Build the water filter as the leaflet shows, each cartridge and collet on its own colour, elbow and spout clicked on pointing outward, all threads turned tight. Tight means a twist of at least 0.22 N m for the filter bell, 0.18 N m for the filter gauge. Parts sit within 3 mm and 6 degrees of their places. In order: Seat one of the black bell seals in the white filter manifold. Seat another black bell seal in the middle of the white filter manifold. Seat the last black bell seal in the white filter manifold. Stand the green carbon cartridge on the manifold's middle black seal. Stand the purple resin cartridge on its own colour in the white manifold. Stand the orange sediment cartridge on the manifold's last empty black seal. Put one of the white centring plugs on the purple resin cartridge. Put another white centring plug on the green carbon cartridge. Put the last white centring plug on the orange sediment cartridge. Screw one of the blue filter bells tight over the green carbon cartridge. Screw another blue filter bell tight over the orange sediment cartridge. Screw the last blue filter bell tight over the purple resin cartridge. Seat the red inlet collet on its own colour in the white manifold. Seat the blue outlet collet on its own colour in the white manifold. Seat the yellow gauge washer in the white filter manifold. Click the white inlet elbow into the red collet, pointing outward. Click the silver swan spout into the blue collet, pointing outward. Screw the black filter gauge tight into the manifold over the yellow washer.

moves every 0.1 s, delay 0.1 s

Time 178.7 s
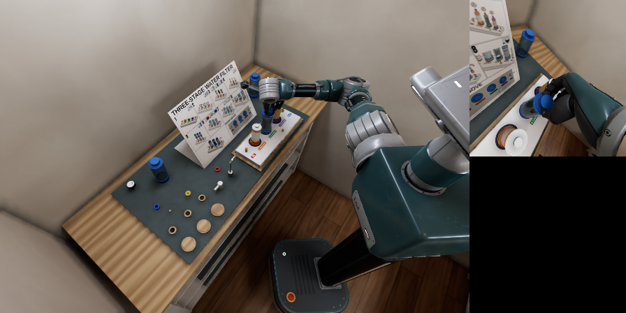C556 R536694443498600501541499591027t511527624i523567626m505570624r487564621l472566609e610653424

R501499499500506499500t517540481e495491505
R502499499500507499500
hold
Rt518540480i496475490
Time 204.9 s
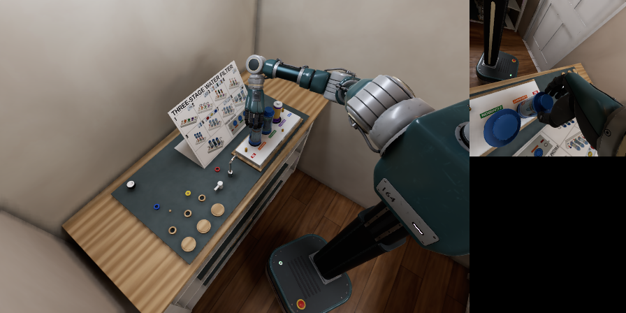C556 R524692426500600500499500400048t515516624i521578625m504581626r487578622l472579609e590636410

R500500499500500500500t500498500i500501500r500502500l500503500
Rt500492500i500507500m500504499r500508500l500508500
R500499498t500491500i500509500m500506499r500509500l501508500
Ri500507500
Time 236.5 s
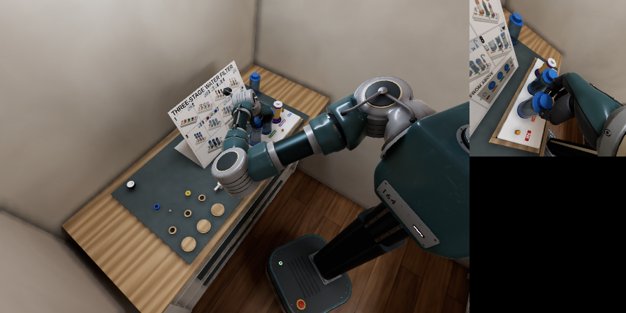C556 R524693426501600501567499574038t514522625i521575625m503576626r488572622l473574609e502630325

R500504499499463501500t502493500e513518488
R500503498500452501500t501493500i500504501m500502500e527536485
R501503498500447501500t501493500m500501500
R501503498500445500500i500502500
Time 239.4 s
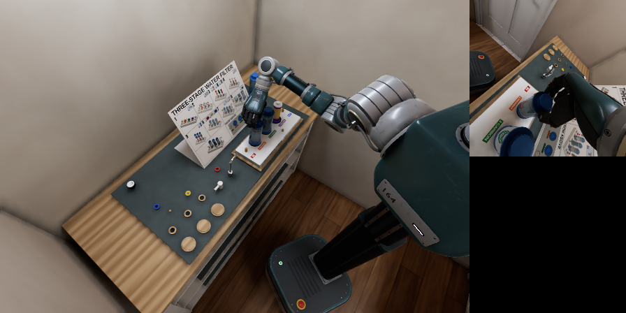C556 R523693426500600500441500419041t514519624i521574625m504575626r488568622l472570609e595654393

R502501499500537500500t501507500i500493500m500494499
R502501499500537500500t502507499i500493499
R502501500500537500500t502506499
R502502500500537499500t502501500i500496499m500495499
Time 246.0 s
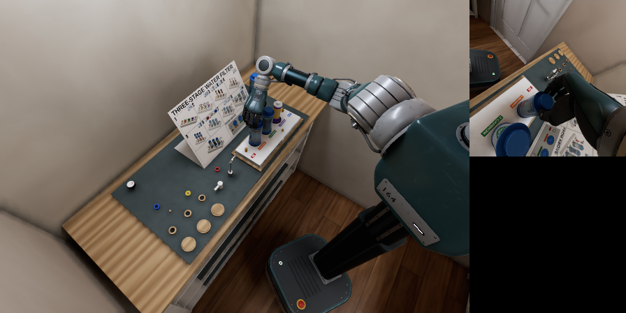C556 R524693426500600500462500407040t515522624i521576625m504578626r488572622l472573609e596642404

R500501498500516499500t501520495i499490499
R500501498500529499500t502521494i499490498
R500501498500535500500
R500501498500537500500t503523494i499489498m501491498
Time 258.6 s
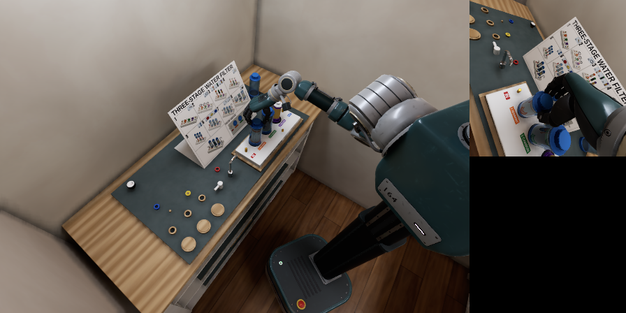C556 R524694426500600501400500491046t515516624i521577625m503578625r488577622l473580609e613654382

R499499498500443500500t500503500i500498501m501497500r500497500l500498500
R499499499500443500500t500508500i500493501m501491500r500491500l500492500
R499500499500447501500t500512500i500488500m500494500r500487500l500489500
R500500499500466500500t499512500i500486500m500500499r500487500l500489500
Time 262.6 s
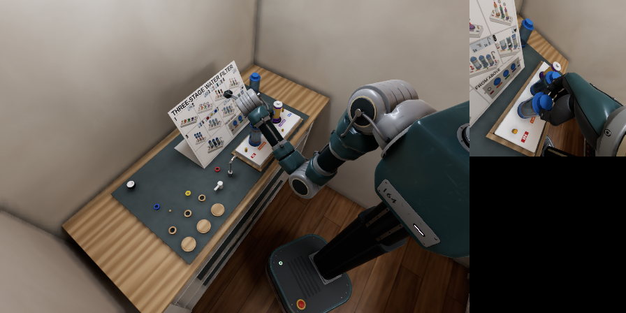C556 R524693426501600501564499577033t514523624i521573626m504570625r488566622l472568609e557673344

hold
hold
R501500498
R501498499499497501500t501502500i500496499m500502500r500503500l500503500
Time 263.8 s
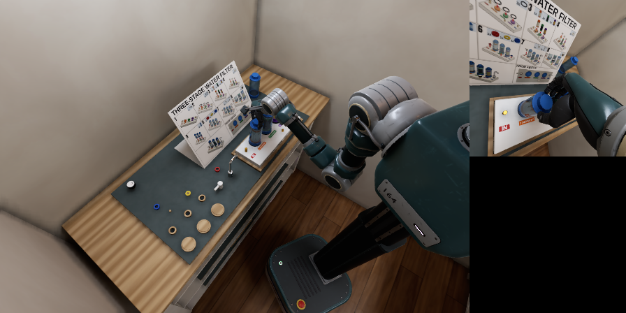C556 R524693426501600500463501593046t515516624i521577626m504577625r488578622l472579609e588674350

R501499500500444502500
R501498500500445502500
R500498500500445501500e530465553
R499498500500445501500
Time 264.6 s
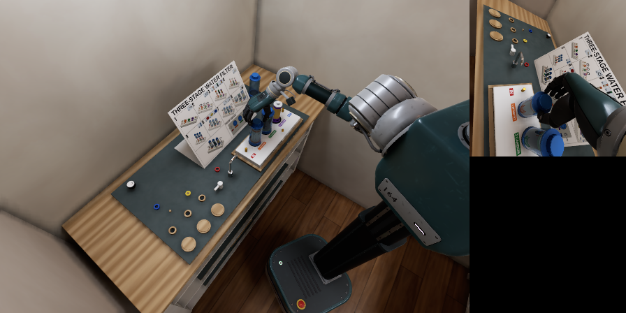C556 R524693426501600500405501468046t515516624i521577626m504578625r488578622l472579609e612651387

R499498499500466501500
hold
R501500498500498500500
hold
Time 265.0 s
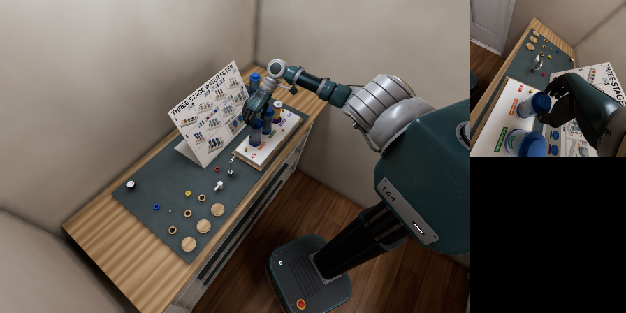C556 R524693426500600500425500434046t515516624i521577626m504578625r488578622l472579609e606644398

hold
hold
hold
hold
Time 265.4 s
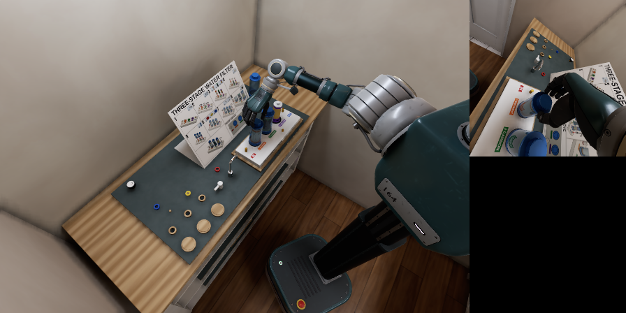C556 R524693426500600500425500434046t515516624i521577626m504578625r488578622l472579609e606645398

hold
R498500498
Rt500503500i500497500m500497500r500497500l500498500
R498500499t500508500i500491500m500492500r500491500l500492500
R499500499t500512500i500488500m500488500r500487500l500489500
Rt500511500i500487500m500488500r500487500l500489500
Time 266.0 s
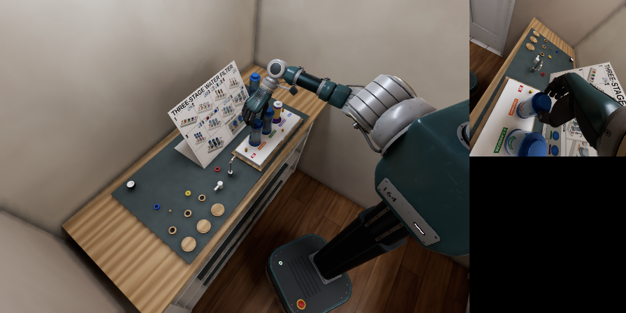C556 R523693426500600500425500434040t515519624i521574626m504575625r488575622l472577609e606645398

Rt500499500i500496500m500488500l500489500
Rt501513497i500491497m500499499r500498500l500497500
Rt503529490i499484494m501497497
Rt505542482i499478491m501495495
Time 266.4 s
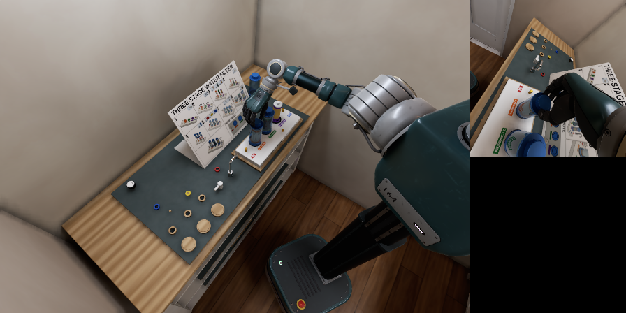C556 R523693426500600500425500434030t515522624i521568626m504565626r488562622l472564609e605645398

Rt504533488i499482494m501495497
Rt503528491m500493498r500498500l500498500
Rt504529490i499479494m500492498
Rt503527491i499480494
Rt504531488i499478493m501492497
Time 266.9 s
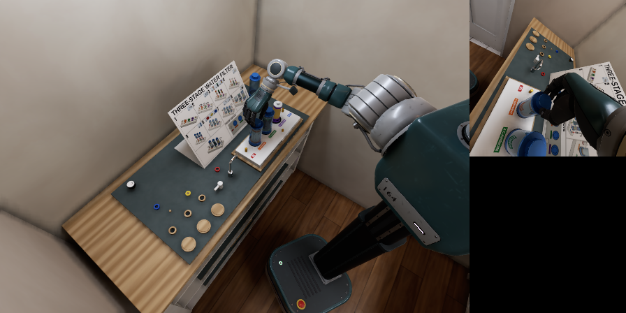C556 R523693426500600500425500434027t515525624i522569626m504567625r488562622l472564609e606645398

Rt505535486i498476493m501491497
R499500498500512500500t506539483i498474491m501490496
R499500498500533499500e515515476
R500500498500551499500
R499500498500559500500
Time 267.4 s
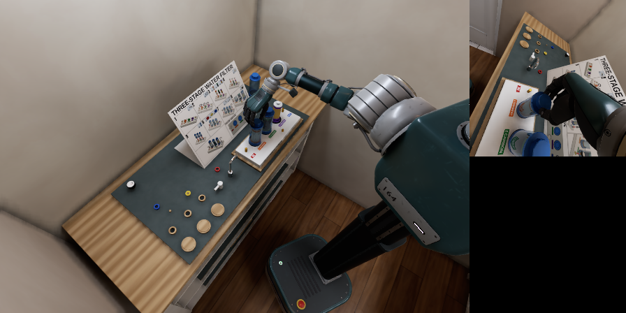C556 R523693426500600500414500448027t515526624i521569626m504566625r488562622l472564609e608647394

R499501498500561500500e510528452
R499501498500561500500
R498501498500560500500e479538447
R498501498500560499500
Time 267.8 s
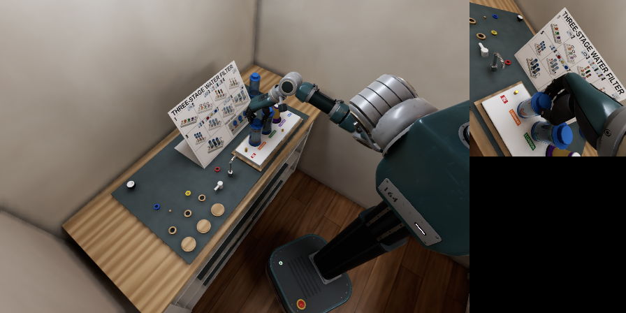C556 R524693426500600500403500526027t514526624i521569626m504567625r488562622l472564609e614657376

R498501499500561499500
R499501500500561499500t515539484i498476492m500487496
R500500500500488500500t521538483i498478492
Rt526538483m499486495
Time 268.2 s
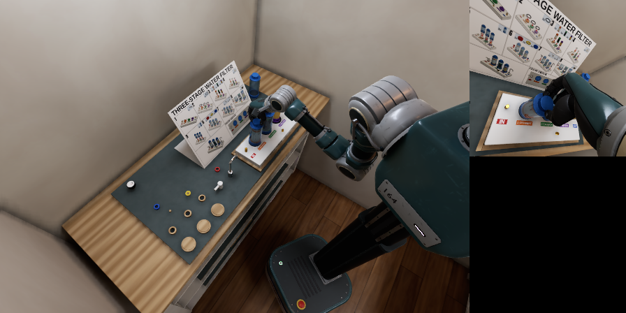C556 R522693426499600500451500587024t500528622i522565625m505568625r488562622l472564609e597671356

R504499500t529540483i498482493m500487496
Rt521541482i498478492m500489496
hold
R497500497500500500500t517540482i498475491m501491496
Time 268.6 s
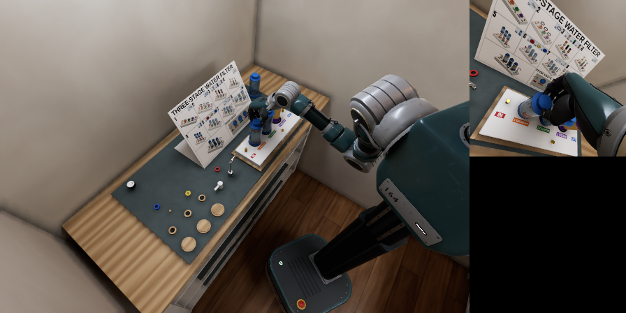C556 R523693426499600499427500568026t510526623i522568626m503566625r488562622l472564609e606666363

hold
R498500498
hold
Rt516533487i498480493m500492497
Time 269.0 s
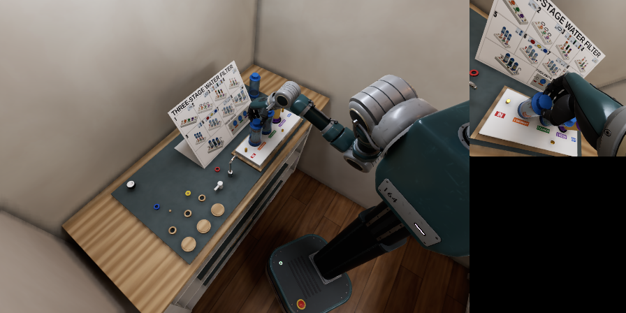C556 R523693426499600499427500568026t510526623i522568626m503566625r488562622l472564609e607666363

R498500498500502500500t507513497i499492498m500497499
R498500498500504500500t500499500i500501500m500501500
Rt500499500i500501500r500502500l500502500
R499500498t501499500i500502500m500502500r500503500l500503500
Rt502499500i500503500m500502500r500504500l500504500
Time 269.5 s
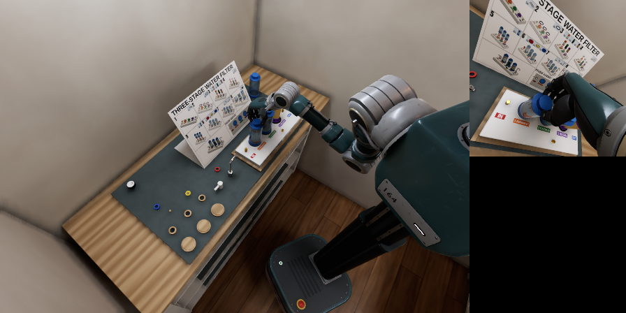C556 R523693426499600499429500570031t508523624i522569626m503567625r488562622l472565609e606667363

Rt503496500i500505500m500505500r500506500l500506500
Rt505491500i499509500m501511500r500512500l500513500
Rt505492500i499506499m501509500r500512500l500512500
Rt503496500m501505500
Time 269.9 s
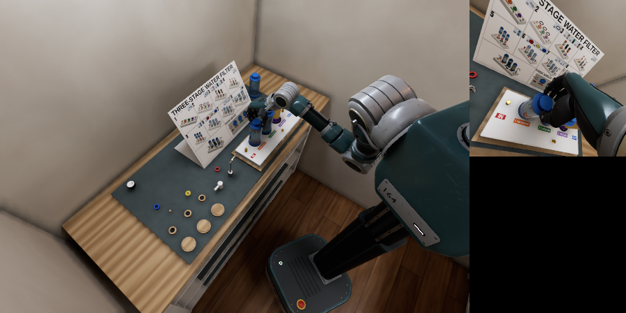C556 R523693426499600499429500570043t512517624i522576626m504575625r488572622l472575610e606667362

R500499499t501500501i499500500
R500495499m500499500
R500490499t501499500i500502500m500501500r500503500l500502500
R500483499t501493500i500507500m500507500r500508500l501506500
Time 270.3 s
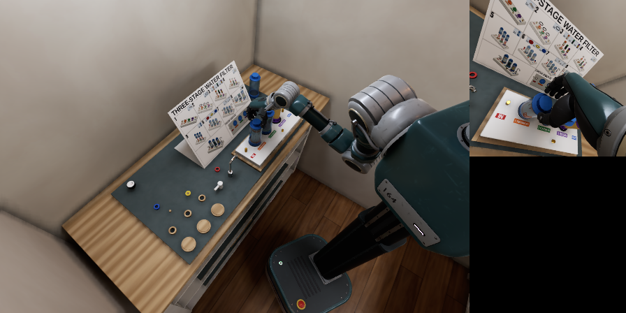C556 R523692426499600499429500570047t514515624i521578625m504578625r488578622l472580610e606667363

R500477499t501491500i500509500m500510500r500510500l500509499
R500478499
R500485499i500504500
R500493498l500502500
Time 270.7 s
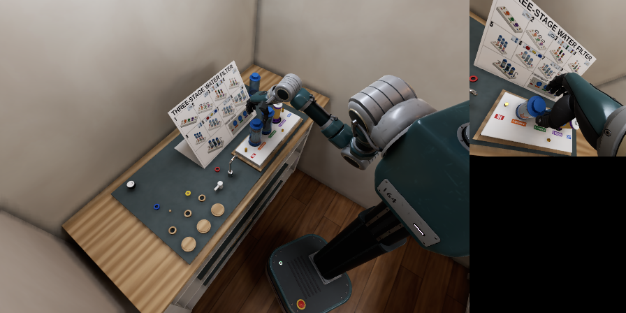C556 R523684426499600499429500570064t515507624i521586625m504587625r488587622l472589609e605666366

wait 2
R500499499
hold
B500500498
B501498490
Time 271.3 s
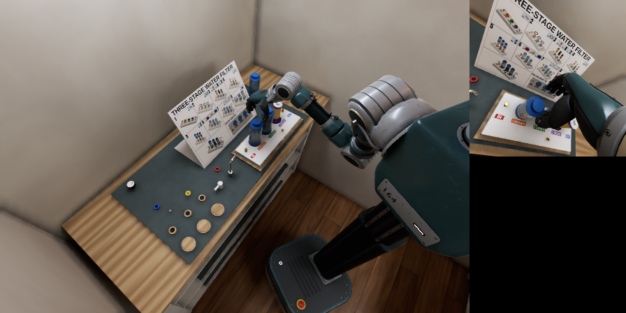C556 R523683426499600499429500570066t515506624i521587625m504587625r488588622l472590609e605665367

B501496476
B502493459
B503491446
B503489435
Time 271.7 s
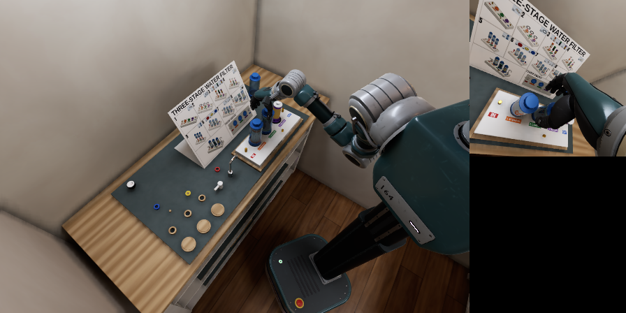C556 R529683431500600499433500574066t515506624i521587625m504587625r488588622l472590609e608665368

B503487427
B503486421
B504486420
B504487421
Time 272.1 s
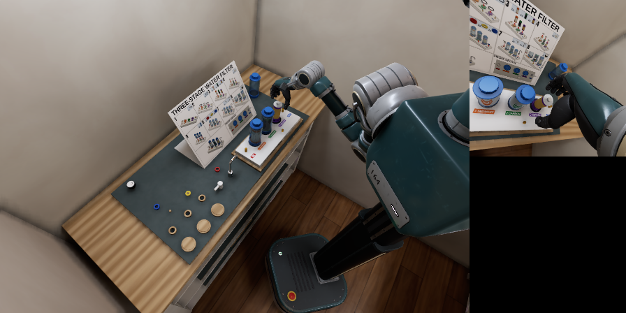C556 R551683448499600499449500586066t515506624i521587625m504587625r488588622l472590609e616665371

B504488425
B503489432
B503490442
B502492455
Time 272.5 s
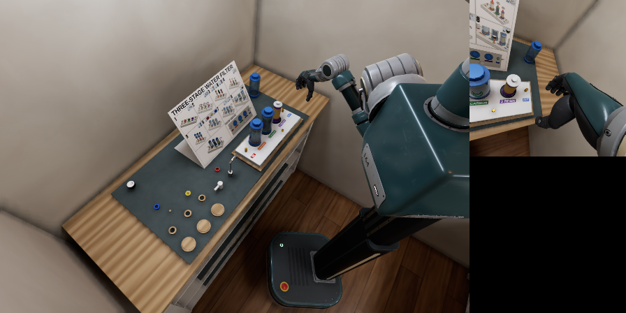C556 R579683460499600499468500595066t515506624i521587625m504587625r488588622l472590609e626665371

R499500499500500499500 B502495469
B501497485
hold
hold
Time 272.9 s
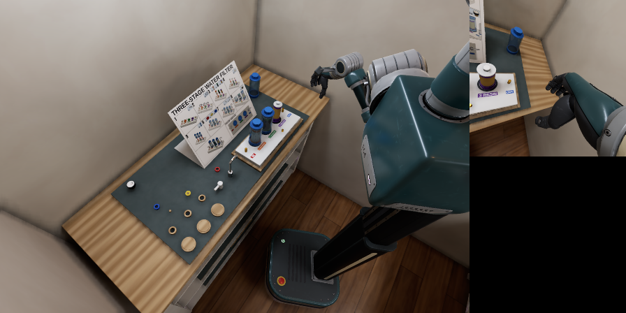C556 R592683464499600499477501597066t515506624i521587625m504587625r488588622l472590609e631665371

hold
hold
R496494502t500499500i500501500m500501500r500501500l500501500
R490489507t500498500i500502500m500502500r500502500
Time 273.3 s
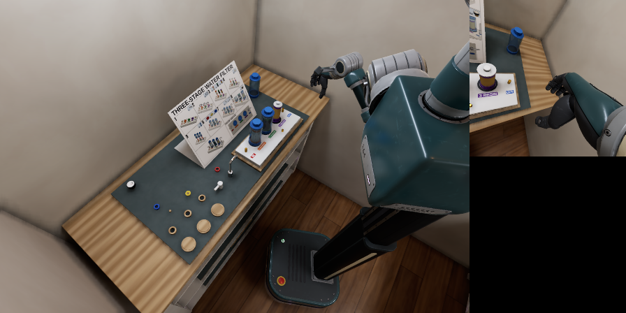C556 R592683464500600499477501597066t515506624i521587625m504587625r488588622l472590609e630665371

R475492517500501500500l500501500
R463501527
R453506534500502500500
R451506537
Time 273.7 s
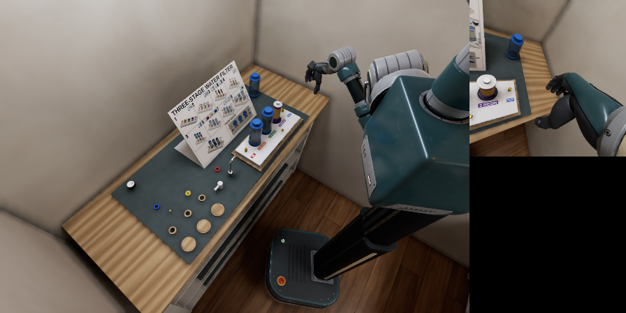C556 R584681470499600499478501598069t515504624i521589625m504589625r488590622l472591609e625666381

R451506536501502500500
R452506535501502500500
R452506535501502500500
R451506536501502500500
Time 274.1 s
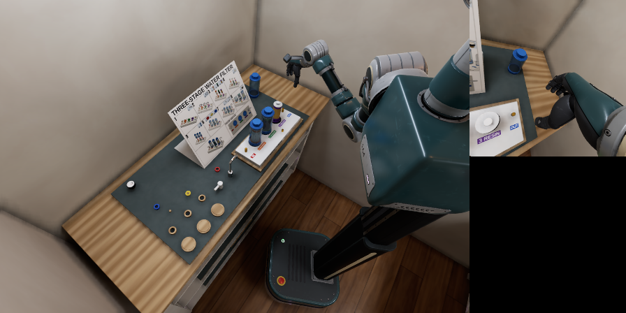C556 R564684485500600499481501598070t515504624i521589625m504589625r488590622l472591609e611666397

R452507536
R452507535501502500500
R452506535
R452506535501502501500
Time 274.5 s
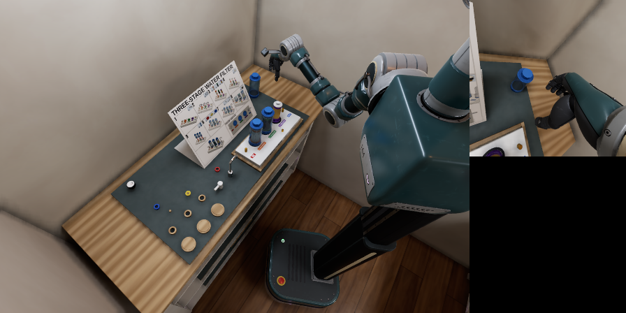C556 R543687502501600500484501599070t515504624i521589625m504589625r488590622l472591609e591659413

R456508532
R463510526500501501500
R477513516
R490513506501501500500
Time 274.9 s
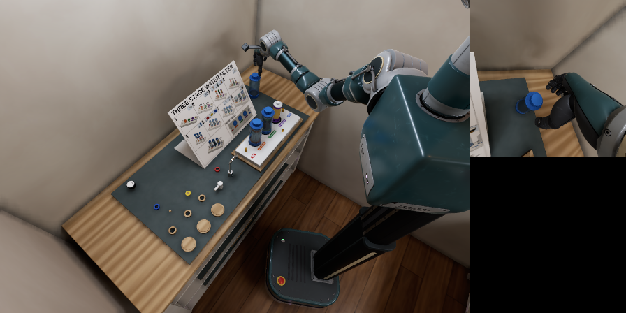C556 R527691513500600499485501599070t515504624i521589625m504589625r488590622l472591609e578652421

R499510499
hold
R501500498
hold
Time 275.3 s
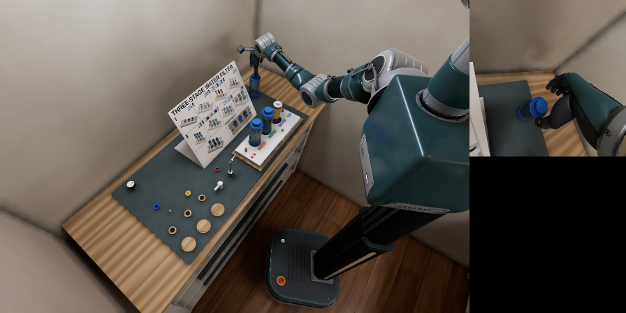C556 R525694516501600500486500599070t515504624i521589625m504589625r488590622l472591609e575650421

hold
hold
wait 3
R502498498
hold
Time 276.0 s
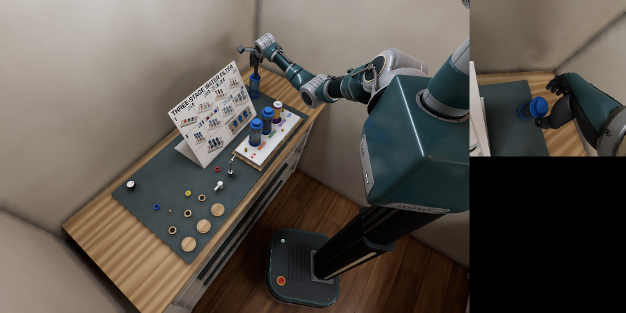C556 R525695516500600500486500599070t515504624i521589625m504589625r488590622l472591609e575650421

hold
hold
R503504499
R504510499
R504518499
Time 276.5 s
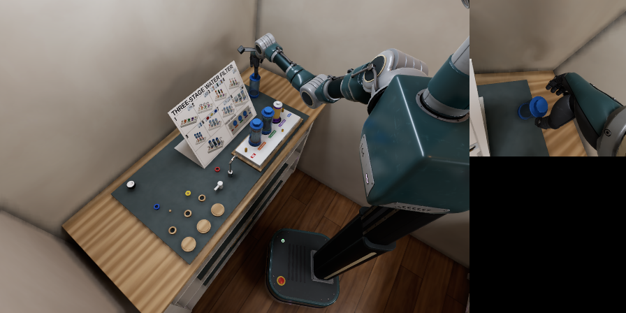C556 R525695516500600500486500599070t515504624i521589625m504589625r488590622l472591609e575650421

R502521499
R501524498
R500523498t500503500i500497500m500497500r500498500l501497501
R500518498t500505500i500495500m500495500r500496500l501494501
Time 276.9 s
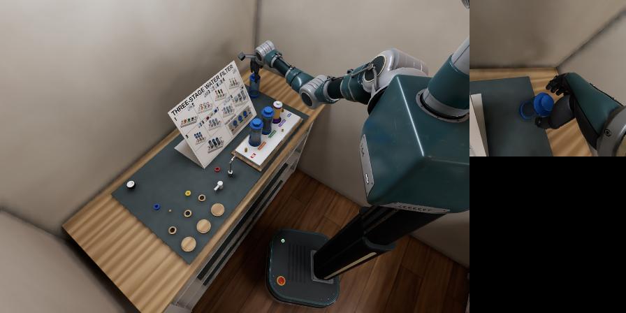C556 R526706516501600500486500599069t515505624i521589625m504589625r488590622l472591609e574651421

R501511499m500495500
R502505499t500505500i500495500m500495500r500496500l500497500
Rt500504500i500495500m500495500r500496500l499497499
R501499498t500504500i500495500m500495500r500495500
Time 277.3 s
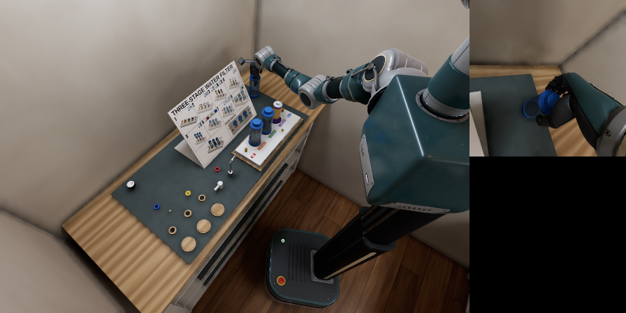C556 R526709516500600500486500599058t515510624i521583625m504583625r488585622l473585610e574651421

Rt500504500i500495500m500495500r500495500l500496500
Rt500499500i500495500m500500501r500495500l500494500
Rt500504500i500498500m500499500r500494500l500495500
Rt500514498i500495499m500497499
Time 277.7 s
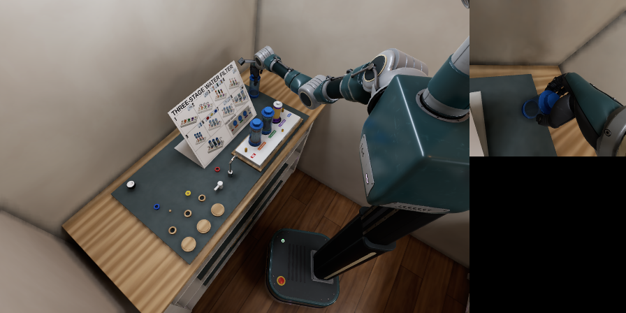C556 R526709516500600500486500599054t515510624i521579626m504581626r488578622l472578609e574651421

Rt501524497i500491499m500494499
Rt501523496i499489498
Rt502523496i499486498m500491498r500498499l500499500
Ri499485498m500490498r500497499l500498500
R501493498
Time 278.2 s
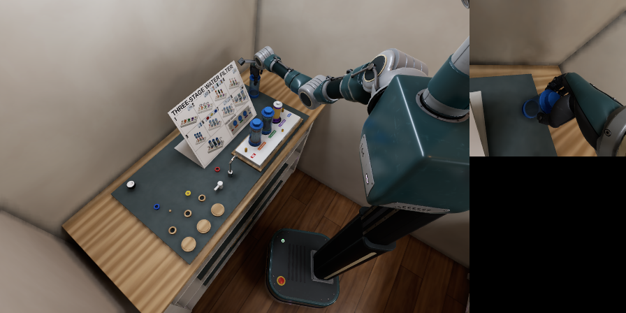C556 R526709516500600500486500599050t515515624i521580625m504581626r488575622l472577609e574651421

R501484498
R504470494500496501500
R508457486500491501500
R513452474500483500500
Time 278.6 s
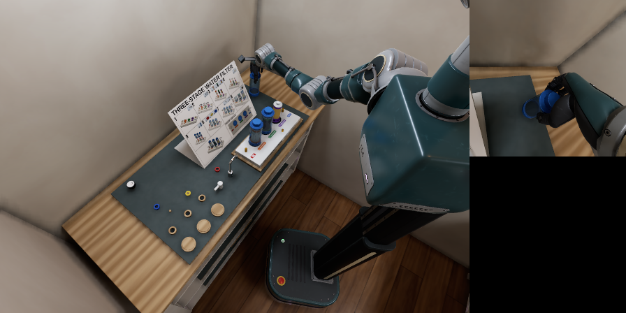C556 R526704515500600500485500599050t516514624i521579625m503580625r488574621l472575609e576652420

R517456463500476500500
R521462456500470500500
R522465453500468500500t500523496m501491498
R522466452500467500500
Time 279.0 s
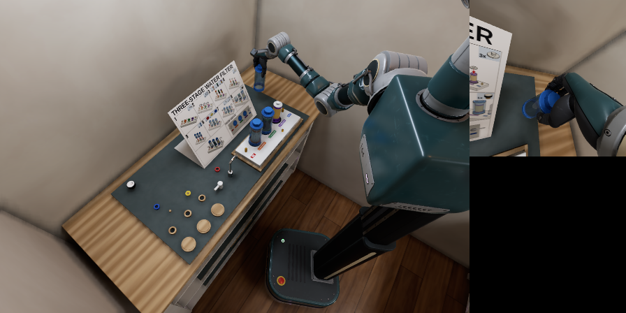C556 R532687503500600500457500590050t516514624i521579625m503580625r488574621l472575609e592657416

R521466452500467500500
R521466452500467500500
R522466453499468500500
R522467453499468500500
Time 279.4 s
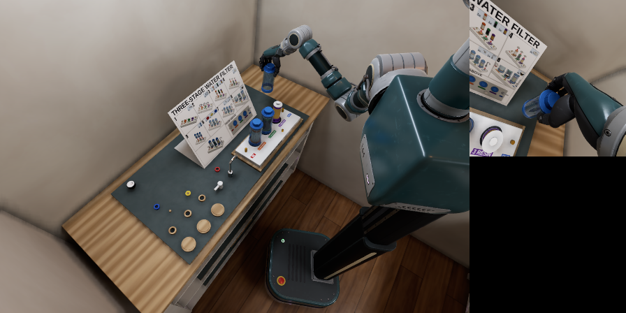C556 R540674484500600501422500562050t515514624i521579625m504580625r488574621l472575609e609658412

R521469454499468500500
R518480459500472500500
R514498467499478500500
R509512478499485500500
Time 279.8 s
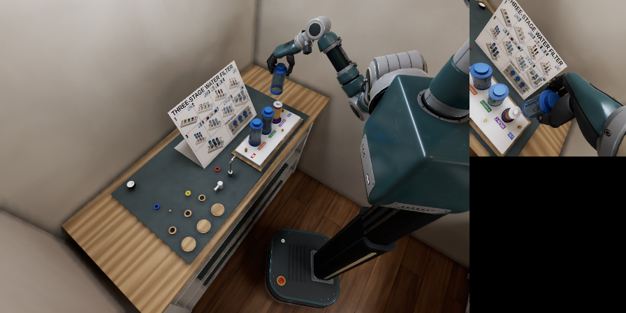C556 R548663467500600501403500525050t515514624i521579625m504580625r488574621l472575609e620655411

R504517489
R501514496
hold
hold
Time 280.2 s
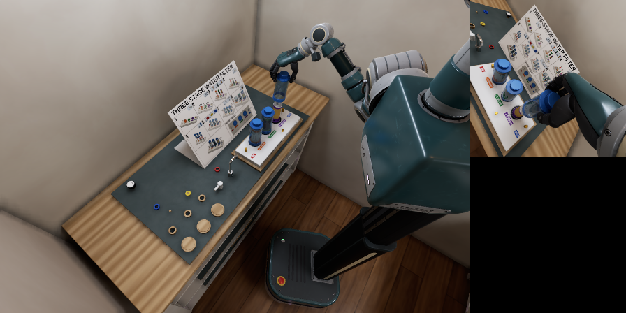C556 R551668461500600500401500512050t515514624i521579625m504580625r488574621l472575609e623657406

R500499499
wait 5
R499499499
R499500499
R499500499
hold
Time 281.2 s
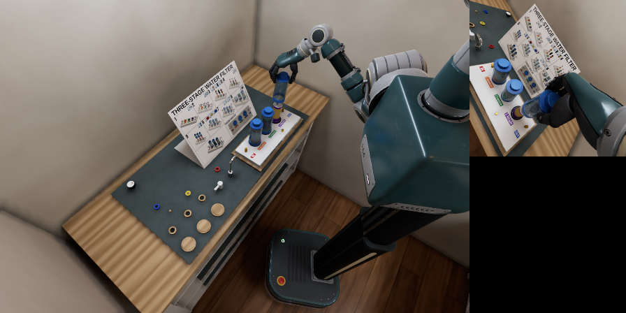C556 R551669461500600500401500512050t515514624i521579625m504580625r488574621l472575609e623657406

R500499499
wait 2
R501504496
R502510493
R502522493
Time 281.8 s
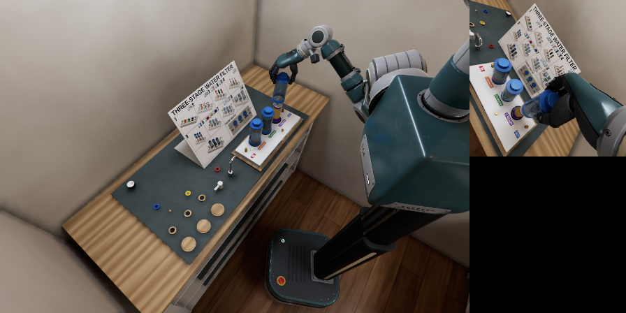C556 R551670461500600500401500512050t515514624i521579625m504580625r488574621l472575609e623657406

R501530497
R500536499
R499536499
R499537499
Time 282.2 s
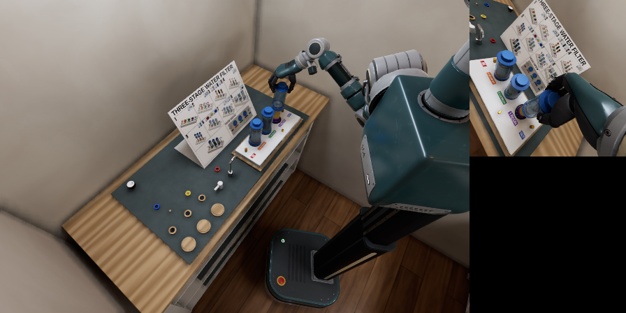C556 R551682460500600500401500512050t515514624i521579625m504580625r488574621l472575609e624660401

R500535499
R500528498
R500519499
R500509499
